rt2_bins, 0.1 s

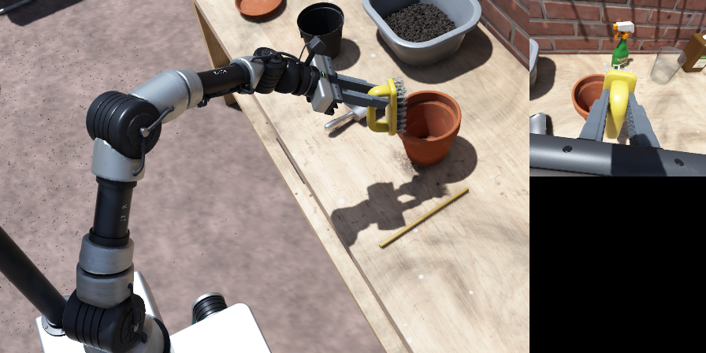R 708 225 452, 80 -23 -56, -27 -96 2, 26. Camera 236 -700 1643, 12 58 -80, 90 -40 -16

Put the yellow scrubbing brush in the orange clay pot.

0 144 130 128 128 126 129 255
